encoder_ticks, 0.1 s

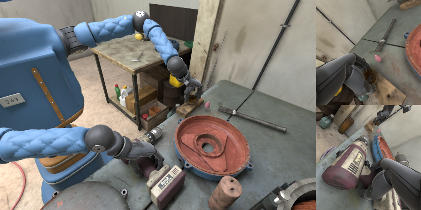R joints 83 -15 -84 41 -107 43 150, 630 181 847, 34 -6 -94, 19 98 0, 40, tips 17 16 124, 26 73 125, 6 73 125, -15 74 121. L joints -51 115 37 91 63 -69 103, 539 577 893, 0 0 -100, -34 -94 0, 39, tips 17 -18 123, 26 -73 125, 6 -74 125, -13 -40 67. Torso joints 303. Camera 838 18 1352, -54 55 -64, 71 70 1
2988,1882,1090,2510,827,2542,3753,40,17,16,124,26,73,125,6,73,125,-15,74,121,1467,3357,2464,3083,2768,1264,3221,39,17,-18,123,26,-73,125,6,-74,125,-13,-40,67,303

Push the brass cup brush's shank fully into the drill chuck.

2988,1883,1090,2511,827,2542,3754,31,17,21,124,26,68,125,6,68,125,-15,74,121,1467,3357,2464,3083,2768,1263,3221,22,17,-21,123,26,-71,124,6,-70,124,-13,-40,67,303
